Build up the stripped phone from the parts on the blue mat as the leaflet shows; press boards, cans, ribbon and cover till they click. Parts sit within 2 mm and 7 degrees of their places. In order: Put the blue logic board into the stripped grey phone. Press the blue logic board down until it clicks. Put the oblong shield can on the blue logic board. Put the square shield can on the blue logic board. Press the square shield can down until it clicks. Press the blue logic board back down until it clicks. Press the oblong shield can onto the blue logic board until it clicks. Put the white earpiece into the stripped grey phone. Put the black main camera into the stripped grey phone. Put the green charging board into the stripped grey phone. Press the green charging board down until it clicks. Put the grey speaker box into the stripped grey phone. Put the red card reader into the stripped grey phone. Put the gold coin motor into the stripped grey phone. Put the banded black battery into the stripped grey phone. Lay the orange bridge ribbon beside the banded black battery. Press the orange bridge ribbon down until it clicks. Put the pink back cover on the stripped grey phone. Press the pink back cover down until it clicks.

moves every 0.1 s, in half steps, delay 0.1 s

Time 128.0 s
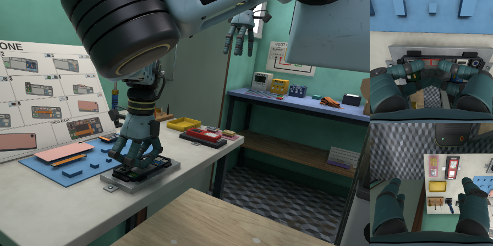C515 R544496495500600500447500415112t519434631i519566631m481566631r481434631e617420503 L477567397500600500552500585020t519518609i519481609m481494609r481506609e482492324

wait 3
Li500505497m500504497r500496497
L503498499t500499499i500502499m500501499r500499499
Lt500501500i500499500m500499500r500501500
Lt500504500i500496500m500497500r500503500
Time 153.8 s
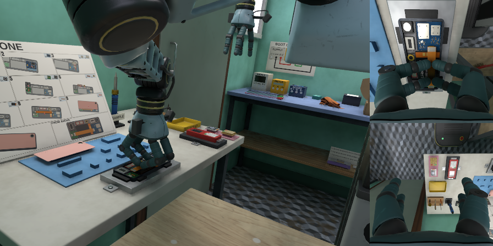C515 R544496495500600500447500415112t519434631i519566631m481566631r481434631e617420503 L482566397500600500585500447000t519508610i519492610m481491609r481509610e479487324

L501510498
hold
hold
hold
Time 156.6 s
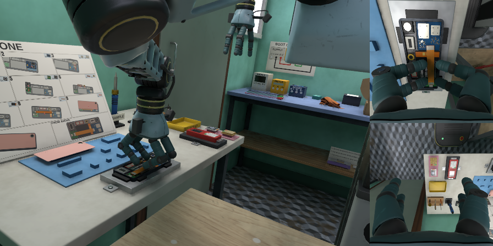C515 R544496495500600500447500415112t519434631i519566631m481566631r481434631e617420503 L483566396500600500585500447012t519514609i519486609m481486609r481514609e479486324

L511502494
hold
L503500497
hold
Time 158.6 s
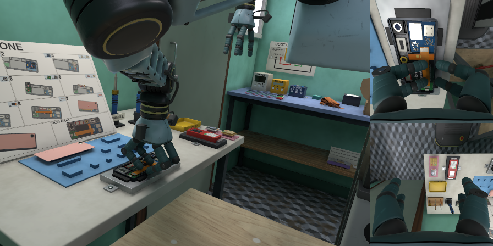C515 R544496495500600500447500415112t519434631i519566631m481566631r481434631e617420503 L485568395500600500585500447012t519514609i519486609m481486609r481514609e479487323

L501468498m500497502
L501462498i500501499m500501499
L503462499i500502498m500502497
L503468499i500502497
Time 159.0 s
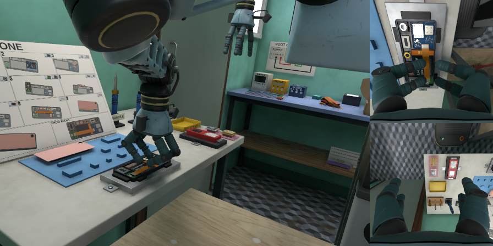C515 R544496495500600500447500415112t519434631i519566631m481566631r481434631e617420503 L485563395500600500585500447014t519514609i519484611m481484611r481514609e479486322

L501478498
Lm500501499
L500496500
hold
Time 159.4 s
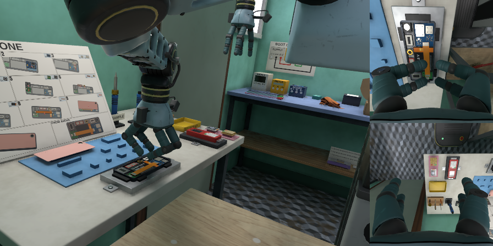C515 R544496495500600500447500415112t519434631i519566631m481566631r481434631e617420503 L485559395500600500585500447012t519514609i519486609m481485609r481514609e479484321

hold
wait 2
Lt500506508i500494508m500495508r500506508
Lt500520519i500479519m500479519r500521519
Lt500538522i500460522m500460522r500540522
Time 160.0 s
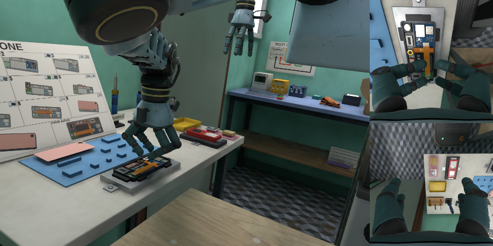C515 R544496495500600500447500415112t519434631i519566631m481566631r481434631e617420503 L485559395500600500585500447025t519521618i519480616m481480617r481520617e479484322

Lt500544513i500458515m500458515r500542515
Li500465505m500465505r500535505
Lt500517499
Li500491499
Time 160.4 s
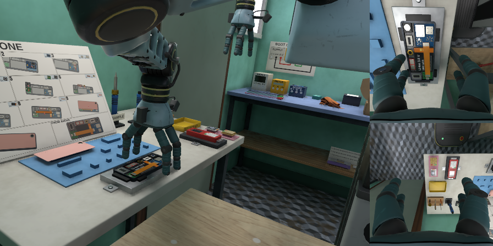C515 R544496495500600500447500415112t519434631i519566631m481566631r481434631e617420503 L485559395500600500585500447111t519564631i519437631m481437632r481563632e479484322

Lt500502500
Lt500494500i500507500m500506500r500494500
L493498502t500488500i500513500m500512500r500488500
L483498506t500488500i500512500m500512500
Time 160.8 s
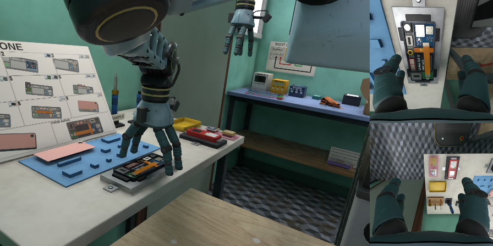C515 R544496495500600500447500415112t519434631i519566631m481566631r481434631e617420503 L485559395500600500585500447109t519563631i519437631m481437631r481563632e479484322

L468500511t500489500i500511500m500511500r500489500
L458500514t500489500i500512500m500511500r500489500
L448500518t500489500i500512500m500511500r500489500
L443498520t500489500i500512500m500511500r500489500
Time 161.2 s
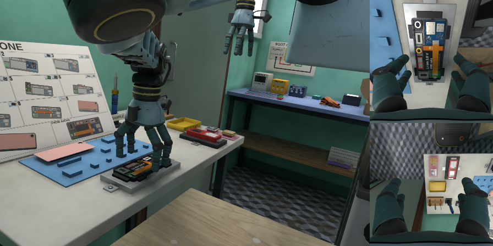C515 R544496495500600500447500415112t519434631i519566631m481566631r481434631e617420503 L479559397500600500585500447080t519548631i519452631m481451631r481550632e478484323

L437498523t500489500i500511500m500511500r500489500
L437498523t500496500i500505500m500510500r500489500
L437498523t500495500i500505500m500504500r500496500
L438500521t500497500i500504500m500504500r500496500
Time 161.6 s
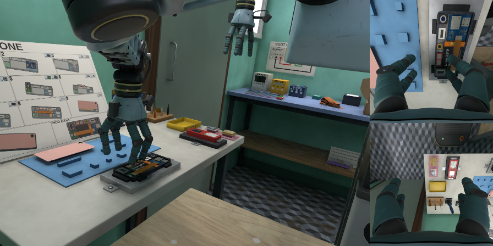C515 R544496495500600500447500415112t519434631i519566631m481566631r481434631e617420503 L468559401501600500585499447059t519538631i519462631m481463631r481537632e476484327

L437498523i500505499m500504499r500497499
L437498523t500495499i500508499m500508499r500493499
L437498523t500498500i500503500m500502500r500497500
L438500521499502502500t500500499i500499500m500499500r500500501
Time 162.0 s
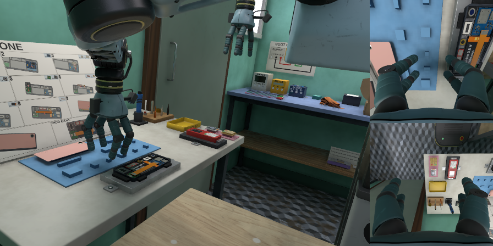C515 R544496495500600500447500415112t519434631i519566631m481566631r481434631e617420503 L457559405501600500585499447049t519533631i519468631m481468631r481533631e475485333

L437498523t500502500r500502500
L437498523t500501500
L437498523502500501500
L437498523
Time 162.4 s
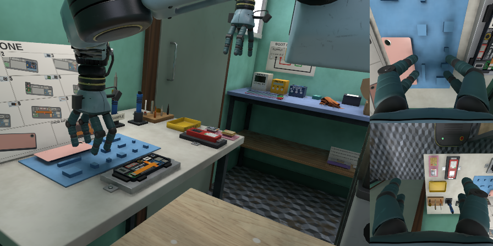C515 R544496495500600500447500415112t519434631i519566631m481566631r481434631e617420503 L444559410501600499585499447051t519534631i519467631m481466631r481534631e473485342

L437498523
L440500522
L445502519
L456506515
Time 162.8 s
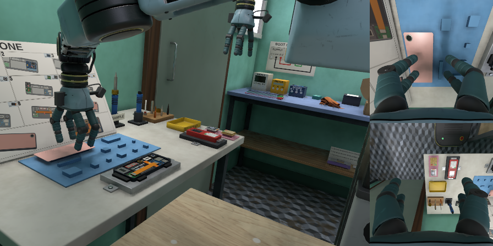C515 R544496495500600500447500415112t519434631i519566631m481566631r481434631e617420503 L434559413501600500585499447051t519534631i519466631m481466631r481534631e472485349

L473510509
L488514504
L496516500
L499520497
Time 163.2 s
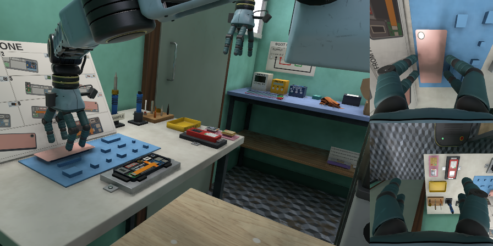C515 R544496495500600500447500415112t519434631i519566631m481566631r481434631e617420503 L430561415501600500585499447051t519534631i519466631m481466631r481534631e473485355

L503518499
L503514499
hold
hold
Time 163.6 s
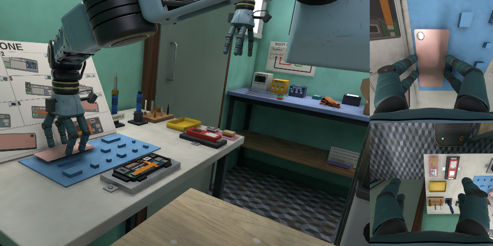C515 R544496495500600500447500415112t519434631i519566631m481566631r481434631e617420503 L429564415500600500585500447051t519534631i519466631m481466631r481534631e474487357

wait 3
Lt500495500i500505500m500505500r500495500
hold
Lt500495500r500495500
Lt500495500i500505500m500505500r500495500
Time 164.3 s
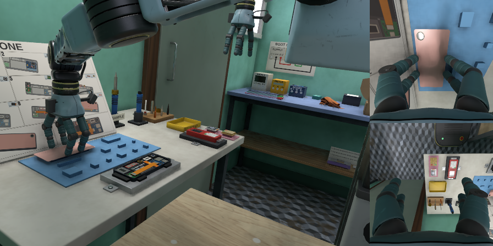C515 R544496495500600500447500415112t519434631i519566631m481566631r481434631e617420503 L429564415500600500585500447045t519531631i519469631m481469631r481531631e474487357

Lt500495500i500505500m500505500r500495500
Lt500495500m500505500r500495500
Lt499500500i500499500m500501500r500495500
Lt500497499i500505499m500505499r500495499
Lt500494499i500510498m500510498r500490498
Lt500493498i500511497m500511497r500489497
